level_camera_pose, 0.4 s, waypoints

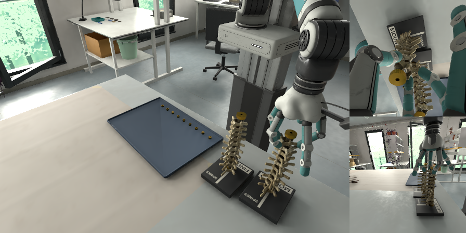R 279 389 426, 0 100 0, -93 0 37, 39, tips 0 -28 146, 96 -32 142, 17 21 146, -14 23 146, -100 -32 140. Base. Camera 626, -1 59 81, 100 2 0
R570597356500600500407500537039t500500500i500500500m500500500r500500500l500500500 B500500500

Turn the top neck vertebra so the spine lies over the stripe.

R569597357500600500410500545024t500516493i493503504m491491495r505488495l499500500
